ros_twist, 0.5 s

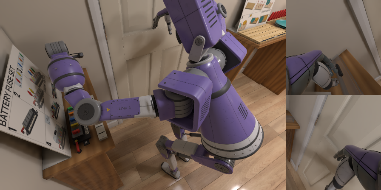R 436 -212 222, 0 0 -100, 100 0 0, 96, tips 15 -12 123, 21 106 124, 4 106 125, -13 107 122. L 668 307 94, 5 10 -99, -92 40 -1, 13, tips 15 -33 124, 24 -61 126, 6 -61 125, -10 -40 66. Base. Camera -11 514 588, 42 -51 -75, -77 -63 0

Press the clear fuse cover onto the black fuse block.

right_twist: {linear: {x: 0.000, y: 0.000, z: 0.000}, angular: {x: 0.00, y: 0.00, z: 0.00}}
right_gripper: {position: 0.096}
right_thumb: {thumb_x: 0.000, thumb_y: 0.000, thumb_z: 0.000}
right_index: {index_x: 0.000, index_y: 0.000, index_z: 0.000}
right_middle: {middle_x: 0.000, middle_y: 0.000, middle_z: 0.000}
right_ring: {ring_x: 0.000, ring_y: 0.000, ring_z: 0.000}
left_twist: {linear: {x: 0.049, y: -0.038, z: 0.000}, angular: {x: 0.04, y: 0.00, z: 0.00}}
left_gripper: {position: 0.013}
left_thumb: {thumb_x: 0.000, thumb_y: 0.000, thumb_z: 0.000}
left_index: {index_x: 0.000, index_y: 0.000, index_z: 0.000}
left_middle: {middle_x: 0.000, middle_y: 0.000, middle_z: 0.000}
left_ring: {ring_x: 0.000, ring_y: 0.000, ring_z: 0.000}
cmd_vel: {linear: {x: 0.000, y: 0.000}, angular: {z: 0.000}}
